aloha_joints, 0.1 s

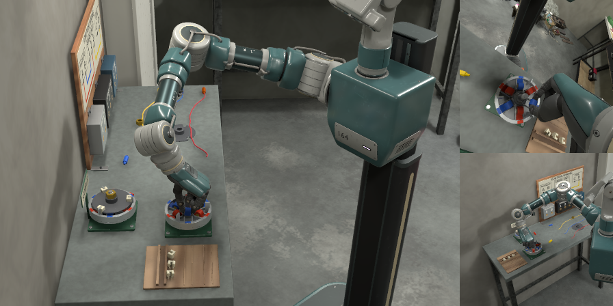R joints 110 41 -121 88 -47 81 73, 502 -156 71, 14 -11 -98, -77 61 -17, 3, tips 15 33 124, 16 58 125, 6 46 63, -10 42 56, -22 42 51. Torso joints 630. Base. Camera 1256 846 1063, -55 -62 -55, -75 66 1
[1.927, 0.707, -2.103, 1.536, -0.818, 1.410, 1.282, 0.04, 0.015, 0.033, 0.124, 0.016, 0.058, 0.125, 0.006, 0.046, 0.063, -0.010, 0.042, 0.056, -0.022, 0.042, 0.051, 0.630, 0.000, 0.000, 0.000]

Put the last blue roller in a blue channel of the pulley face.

[1.917, 0.709, -2.104, 1.539, -0.823, 1.398, 1.279, 0.01, 0.016, 0.047, 0.120, 0.018, 0.045, 0.120, 0.006, 0.045, 0.064, -0.010, 0.041, 0.057, -0.022, 0.042, 0.051, 0.629, 0.000, 0.000, 0.000]
